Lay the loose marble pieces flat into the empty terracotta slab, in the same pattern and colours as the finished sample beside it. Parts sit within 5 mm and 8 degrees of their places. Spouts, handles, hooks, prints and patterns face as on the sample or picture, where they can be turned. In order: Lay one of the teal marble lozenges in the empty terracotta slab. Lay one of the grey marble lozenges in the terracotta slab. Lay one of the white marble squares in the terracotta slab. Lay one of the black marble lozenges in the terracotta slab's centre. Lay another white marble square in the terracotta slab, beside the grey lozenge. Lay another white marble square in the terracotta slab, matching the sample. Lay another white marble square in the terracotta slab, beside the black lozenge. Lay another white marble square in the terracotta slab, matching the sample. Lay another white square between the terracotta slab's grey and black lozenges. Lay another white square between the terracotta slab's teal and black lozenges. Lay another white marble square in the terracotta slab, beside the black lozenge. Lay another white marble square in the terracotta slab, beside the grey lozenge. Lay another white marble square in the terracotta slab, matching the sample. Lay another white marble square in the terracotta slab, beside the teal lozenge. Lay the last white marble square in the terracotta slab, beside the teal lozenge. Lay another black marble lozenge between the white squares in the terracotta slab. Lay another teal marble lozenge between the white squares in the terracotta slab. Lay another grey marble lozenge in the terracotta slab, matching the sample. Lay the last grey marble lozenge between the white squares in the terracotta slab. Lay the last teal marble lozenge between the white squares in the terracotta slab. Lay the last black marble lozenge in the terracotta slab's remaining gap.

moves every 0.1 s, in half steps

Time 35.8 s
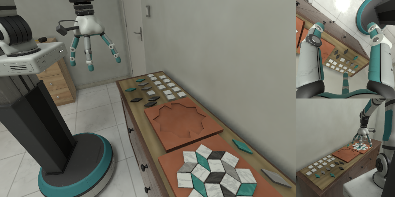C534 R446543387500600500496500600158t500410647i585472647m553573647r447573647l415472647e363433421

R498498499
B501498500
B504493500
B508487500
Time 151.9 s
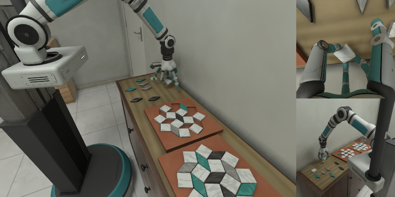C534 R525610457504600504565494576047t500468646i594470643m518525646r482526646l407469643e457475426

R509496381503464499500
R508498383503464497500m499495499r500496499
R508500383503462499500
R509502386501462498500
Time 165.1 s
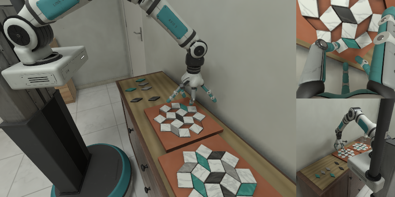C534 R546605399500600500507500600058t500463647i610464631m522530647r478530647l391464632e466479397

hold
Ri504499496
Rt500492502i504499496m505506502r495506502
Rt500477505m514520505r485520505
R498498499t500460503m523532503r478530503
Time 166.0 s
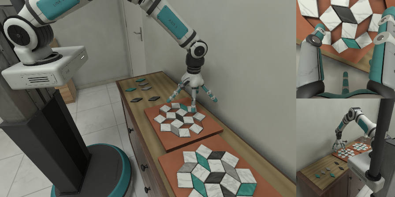C534 R546605399500600500507500600158t500411647i611464631m551571648r448571647l387464629e466479397

hold
hold
R492498503500498500500t500508500i502499498m498498500r502498500
R485500507500496500500t500512500m496495500r504495500
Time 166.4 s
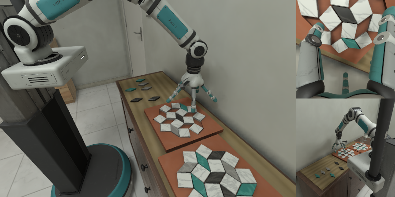C534 R545606399500600500506500600158t500412647i611464631m552572647r448572647l387464629e466479397

R479500511500494500500t500511500m495492500r506492500
R475500516500494500500t500508499m494492499r506492499
R467504519500492500500t500506500m494492500r506492500
R464506522500490500500t500505500m494492500r506492500
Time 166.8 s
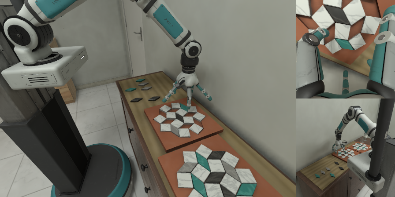C534 R540607403500600500501500600135t500426647i612463630m545562647r455561647l387464629e464476399

R461506524500490500500t500504500m494491500r506491500
R461508524500492500500t500505500m494491500r507491500
R461508524500492500500t500506500m494491500r507491500
R463508524500490500500t500507500m494491500r507491500
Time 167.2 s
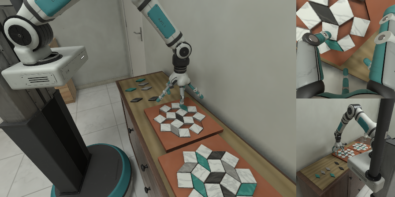C534 R532608408500600500494500600113t500432647i612463630m538551647r463551647l387464629e462472402

R464510522500490500500t500508500m493491500r507491500
R462510522502490501500t500508500m493491500r507491500
R461508524502490501500t500508500m493491500r507490500
R461508524500490500500t500508500m493491497r507490496
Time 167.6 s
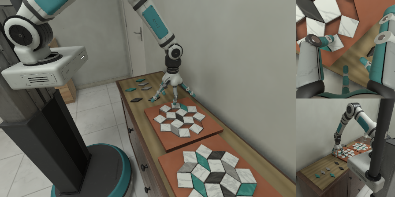C534 R524611414500600500486500599089t500442647i612463630m530541647r471540647l387464629e460469405

R461504524500490500500t500508500m493490493r507490492
R464498522500490500500t500509500m493491490r506491489
R464498522500490500500t500510498m494492489r506492490
R461500524500490500500t500511494m494492492r502496494
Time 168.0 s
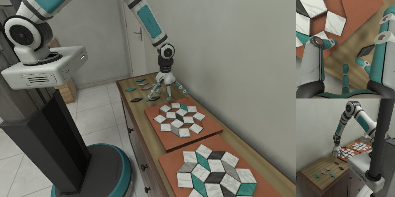C534 R516612420500600500478500598061t500453646i612463630m520528637r480527636l387464629e457466409

R462500522502492501500t500511491m498496496r502497497
R464502522502492501500t500511489m498497499r502497499
R462512522500490500500t500510491
R464520522500490500500t500505499m498498499r501498499
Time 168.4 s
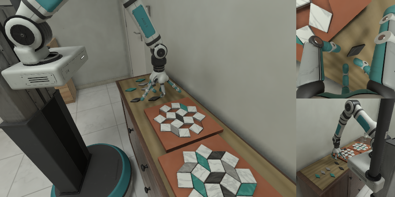C534 R508613425500600500471500596044t500468634i612463630m517524633r483524633l387464629e455464412

R466524521500492500500t500500502i498501501m497496498r502497498l504501503
R472524517500494500500t500497500i501500499m500499500r501500500l500499500
R479526511502494501500t500502497m501501501l499499499
R485524505t500500497m500501500r500500501
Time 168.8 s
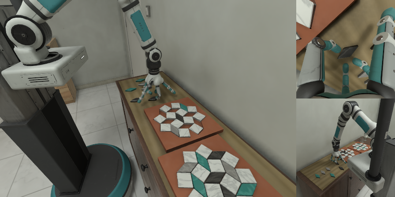C534 R502619430500600500466500594042t500468634i610464632m516522632r484523632l388463630e456467416

R493512502t500503498i501500499m498498499r501498499l501501501
Rt500501499i502499498m500501500r499500500l500500499
R498498499t500500499m501500500r500499500l499500499
Rt500501500i504499496m501501500r499501500l496499496
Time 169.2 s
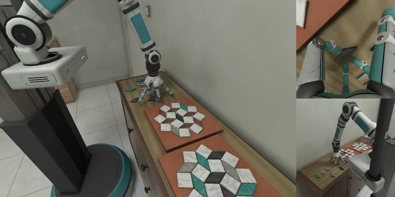C534 R501621430500600500466499594040t500470632i611464631m516522632r484522632l390464632e456468417

R499500497t500502500i502499498m499499500r501499500l497499497
R499512497m497497500r503497500
R501522498t500504500
R501516498t500505500m498496500r503496500
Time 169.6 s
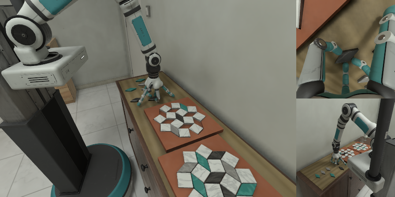C534 R501625430499600500466499594033t500474632i612463630m514520632r486520632l390464632e458470417

R499504497i501500499m498496500r503496500
Rt500504500m498496500r502496500
Rt500499500m499500500r500499500
Rt500502498i499500501m499499498r501499498l499500499
Ri497501503l502501502
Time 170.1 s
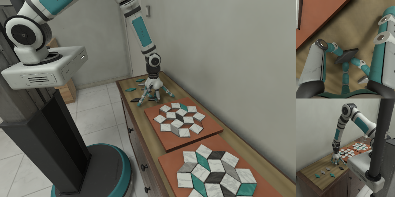C534 R501625430499600500466499594029t500476632i610464631m513518632r487518632l391465633e458471417

Rt500503499i496502504m499498499r502498499l503501503
Ri496502504l503501502
R498490499i496501503l503501502
R499482497l503501502
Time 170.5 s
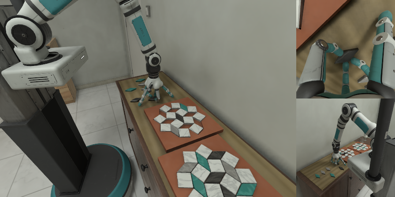C534 R501623430500600500466499594028t500476632i605466636m513518632r488518633l395466636e458470417

R503472493i498500501r501497498l505501503
R511466483498500499500i497501502l505502504
R529464468i496502503l505502503
R543466454
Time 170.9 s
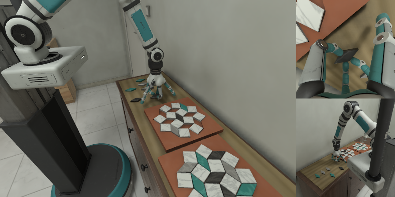C534 R506617425500600500466500594028t500476633i602467638m513518632r488517633l401468640e456466414

R560472437i496501502
R574478423499500502500
R582484414t500503498i497501501l501500501
R585488411
